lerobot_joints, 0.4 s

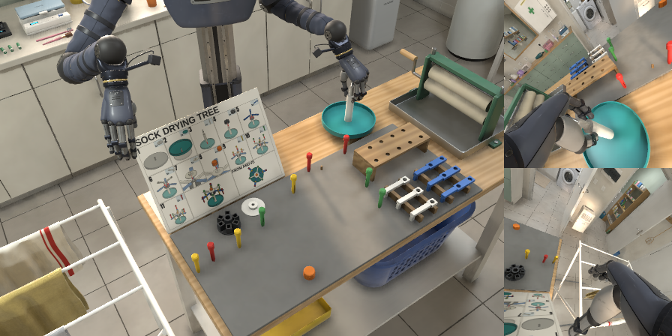R joints 35 38 -25 115 33 -94 35, 546 -241 1195, 0 0 -100, 100 0 0, 96, tips 15 -12 123, 21 106 124, 4 106 125, -13 107 122, -28 104 102. L joints -44 -4 40 131 24 -56 0, 205 433 989, -1 1 -100, -84 -54 0, 24, tips 15 -27 125, 24 -67 125, 6 -66 126, -10 -40 66, -22 -39 60. Torso joints 936. Base. Camera 1489 -6 1984, -71 5 -71, 12 99 -5
{"right_j1.pos": 34.7, "right_j2.pos": 38.3, "right_j3.pos": -25.0, "right_j4.pos": 115.5, "right_j5.pos": 33.0, "right_j6.pos": -93.9, "right_j7.pos": 34.6, "right_grip.pos": 100, "right_thumb_x.pos": 15.0, "right_thumb_y.pos": -12.1, "right_thumb_z.pos": 123.1, "right_index_x.pos": 21.1, "right_index_y.pos": 105.7, "right_index_z.pos": 124.2, "right_middle_x.pos": 4.0, "right_middle_y.pos": 106.3, "right_middle_z.pos": 125.3, "right_ring_x.pos": -12.5, "right_ring_y.pos": 106.7, "right_ring_z.pos": 121.6, "right_little_x.pos": -28.2, "right_little_y.pos": 104.4, "right_little_z.pos": 102.2, "left_j1.pos": -44.1, "left_j2.pos": -3.5, "left_j3.pos": 40.3, "left_j4.pos": 130.7, "left_j5.pos": 24.0, "left_j6.pos": -55.6, "left_j7.pos": 0.4, "left_grip.pos": 25, "left_thumb_x.pos": 15.1, "left_thumb_y.pos": -27.4, "left_thumb_z.pos": 124.6, "left_index_x.pos": 23.7, "left_index_y.pos": -66.7, "left_index_z.pos": 125.4, "left_middle_x.pos": 6.2, "left_middle_y.pos": -65.9, "left_middle_z.pos": 125.7, "left_ring_x.pos": -10.1, "left_ring_y.pos": -40.3, "left_ring_z.pos": 65.6, "left_little_x.pos": -21.6, "left_little_y.pos": -39.0, "left_little_z.pos": 59.7, "t1.pos": 936.2, "forward.pos": 0.0, "left.pos": 0.0, "turn_left.pos": 0.0}

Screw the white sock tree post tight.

{"right_j1.pos": 34.7, "right_j2.pos": 38.2, "right_j3.pos": -25.1, "right_j4.pos": 115.6, "right_j5.pos": 32.9, "right_j6.pos": -94.1, "right_j7.pos": 34.7, "right_grip.pos": 100, "right_thumb_x.pos": 14.9, "right_thumb_y.pos": -12.0, "right_thumb_z.pos": 123.1, "right_index_x.pos": 21.1, "right_index_y.pos": 105.6, "right_index_z.pos": 124.3, "right_middle_x.pos": 3.9, "right_middle_y.pos": 106.3, "right_middle_z.pos": 125.3, "right_ring_x.pos": -12.6, "right_ring_y.pos": 106.7, "right_ring_z.pos": 121.6, "right_little_x.pos": -28.2, "right_little_y.pos": 104.3, "right_little_z.pos": 102.2, "left_j1.pos": -47.0, "left_j2.pos": 0.6, "left_j3.pos": 39.8, "left_j4.pos": 129.6, "left_j5.pos": 29.6, "left_j6.pos": -53.5, "left_j7.pos": -3.1, "left_grip.pos": 22, "left_thumb_x.pos": 15.2, "left_thumb_y.pos": -29.1, "left_thumb_z.pos": 123.6, "left_index_x.pos": 23.7, "left_index_y.pos": -62.0, "left_index_z.pos": 125.3, "left_middle_x.pos": 6.2, "left_middle_y.pos": -64.8, "left_middle_z.pos": 124.6, "left_ring_x.pos": -10.1, "left_ring_y.pos": -40.3, "left_ring_z.pos": 66.6, "left_little_x.pos": -21.2, "left_little_y.pos": -39.1, "left_little_z.pos": 59.2, "t1.pos": 936.2, "forward.pos": 0.1, "left.pos": 0.1, "turn_left.pos": 0.0}
